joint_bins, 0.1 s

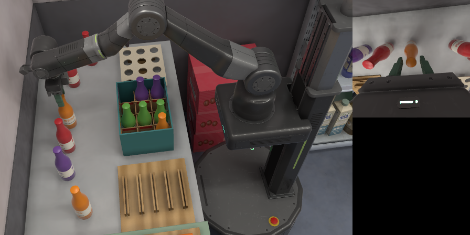R joints 2 61 47 0 71 -2, 737 -94 152, 0 0 -100, 0 -100 0, 46. Torso joints 473. Base. Camera 453 873 1238, -8 -60 -79, -99 14 0

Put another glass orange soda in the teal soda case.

128 129 128 128 127 128 107 128 128 128 128
